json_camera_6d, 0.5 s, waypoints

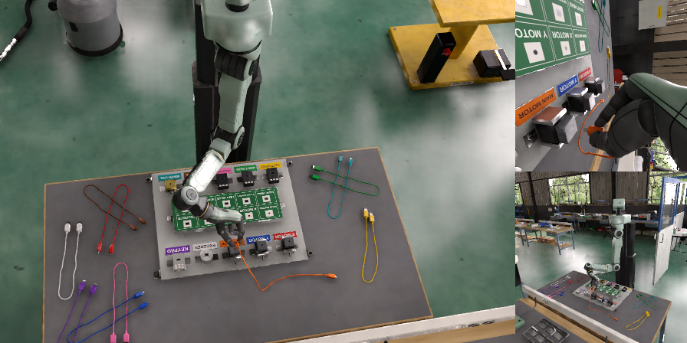R -81 253 1946, 26 91 33, 91 -34 24, 0, tips 20 43 148, 21 70 150, 8 54 75, -14 52 68. Base. Camera 2754, 8 -48 -87
{"arm": {"position": [-0.081, 0.253, 1.946], "rotation": [-0.331, -0.239, 0.913, 0.908, -0.343, 0.240], "gripper": 0.000, "thumb": [0.020, 0.043, 0.148], "index": [0.021, 0.070, 0.150], "middle": [0.008, 0.054, 0.075], "ring": [-0.014, 0.052, 0.068]}, "base": [0.000, 0.000, 0.000]}

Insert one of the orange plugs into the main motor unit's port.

{"arm": {"position": [-0.082, 0.256, 1.948], "rotation": [-0.337, -0.225, 0.914, 0.907, -0.339, 0.250], "gripper": 0.000, "thumb": [0.022, 0.049, 0.147], "index": [0.022, 0.063, 0.148], "middle": [0.008, 0.054, 0.076], "ring": [-0.014, 0.051, 0.068]}, "base": [0.000, 0.000, 0.000]}
